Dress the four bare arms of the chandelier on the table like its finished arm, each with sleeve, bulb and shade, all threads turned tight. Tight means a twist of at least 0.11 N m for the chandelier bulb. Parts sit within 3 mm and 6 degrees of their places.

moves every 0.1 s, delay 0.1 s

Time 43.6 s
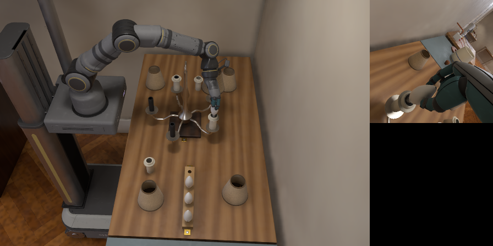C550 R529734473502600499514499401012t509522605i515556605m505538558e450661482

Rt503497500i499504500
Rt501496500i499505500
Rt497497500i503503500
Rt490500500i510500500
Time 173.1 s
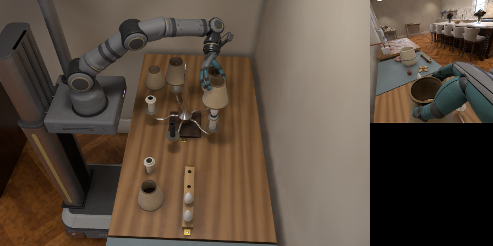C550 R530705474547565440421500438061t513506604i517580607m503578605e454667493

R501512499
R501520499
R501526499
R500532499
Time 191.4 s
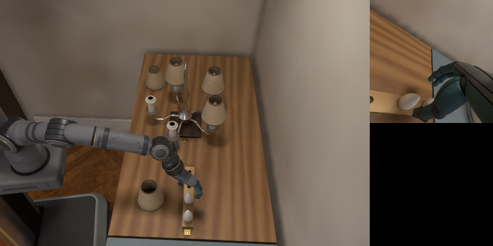C550 R504761394500600500585500448056t512505604i518574605m503574605e403701410

Rt500499500i499500500m500499500
Rt500496500i498504500m500490497
Rt500491500i497510500m501471483
Rt500487499i496511499m501466468
Rt500488498i496511498m502474464
Rt500492499
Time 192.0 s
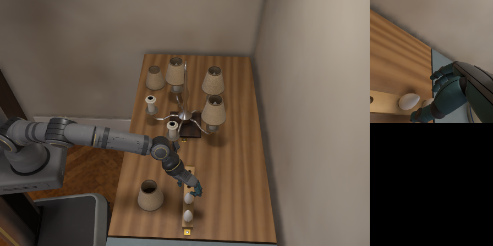C550 R504761394500600500585500448055t512497604i515583605m504547591e403701410

Rm501497489
Ri500501500m500499495
Rm500500496
R500502500t500508502i500491502
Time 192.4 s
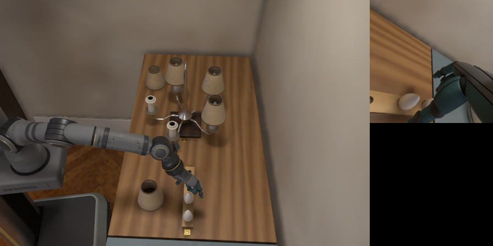C550 R504761394500600500585500447061t512489603i513589604m505536566e403701410

R500509500t500514502i500488502
R500518500t500516501i500489501
R500525500i500489500
R500528500t500508500i500489500
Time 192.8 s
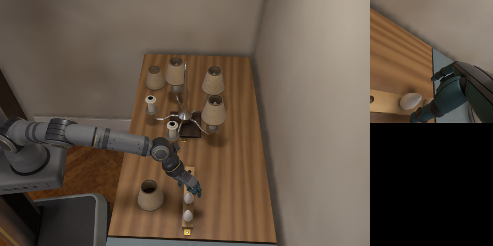C550 R504763394500600500585500447044t512501605i513578606m505536563e404701410

R500525500t500501500i500497500
R500519500t500508500i500493500m500500499
R500511500t500502500i500498500m500501500
Rm500501500
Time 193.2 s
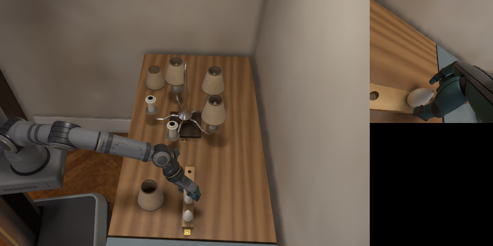C550 R504772394500600500585500447033t512508605i513570606m505536562e405704410

R500501500t500501500i500497500m500500501
Rt501507499i501490499m500500498
Rt500501500i500498500m500499500
Ri500503500
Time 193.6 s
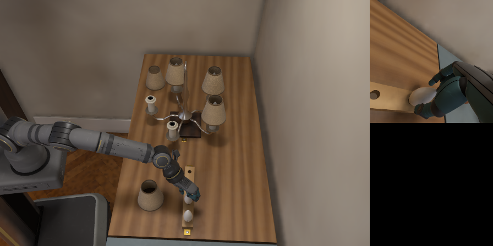C550 R505773394500600500585500447027t513511605i513565606m505537562e405705410

Rm500500501
hold
R500499501
hold
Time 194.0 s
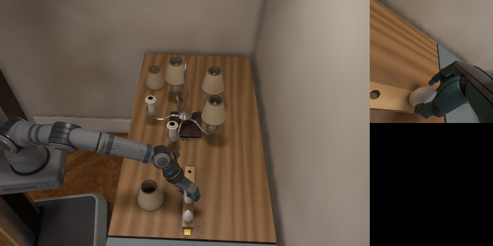C550 R505773394500600500585500447028t513511605i513567606m505536562e405705410

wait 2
Rt500502500i500499500
Rt500506500i500495500
hold
Rt500506500i500495500
